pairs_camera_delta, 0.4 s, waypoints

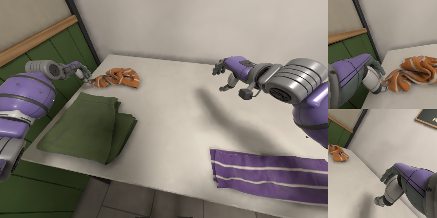R 204 -106 465, -11 24 97, -23 -95 21, 50, tips 15 15 124, 21 79 125, 4 79 125, -13 79 122. L -387 -160 654, 23 34 91, 33 85 -41, 27, tips 14 -26 124, 22 -69 125, 4 -67 125, -12 -68 121. Base. Head 0 52. Camera 1278, 0 -62 -79

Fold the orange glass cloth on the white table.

R: position x=+0 y=+0 z=+0 thumb thumb_x=+0 thumb_y=+0 thumb_z=+0 index index_x=+0 index_y=+0 index_z=+0 middle middle_x=+0 middle_y=+0 middle_z=+0 ring ring_x=+0 ring_y=-1 ring_z=+0 | L: position x=+5 y=+7 z=+21 rotation rx=+0.0 ry=-0.1 rz=-0.1 grip=-2 thumb thumb_x=+1 thumb_y=+0 thumb_z=+0 index index_x=-1 index_y=+1 index_z=+0 middle middle_x=+0 middle_y=+1 middle_z=+0 ring ring_x=+0 ring_y=+1 ring_z=+0 | base forward=+0 left=+0 turn_left=+0.0 | head pan=+0.0 tilt=+0.1
